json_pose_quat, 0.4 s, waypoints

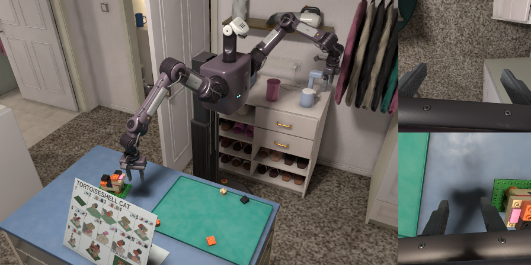R -41 -686 981, 0 0 -100, -87 -49 0, 46. L 492 322 1168, 0 0 -100, 0 100 0, 110. Base. Camera 883 -1458 2036, -48 67 -57, 82 57 -3
{"right": {"position": [-0.041, -0.686, 0.981], "rotation": [0.000, -0.862, 0.507, -0.001], "gripper": 0.046}, "left": {"position": [0.492, 0.322, 1.168], "rotation": [0.000, -0.001, -1.000, 0.001], "gripper": 0.110}, "base": [0.000, 0.000, 0.000]}

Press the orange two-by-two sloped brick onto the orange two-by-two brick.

{"right": {"position": [0.120, -0.693, 0.967], "rotation": [-0.001, -0.903, 0.430, -0.002]}}
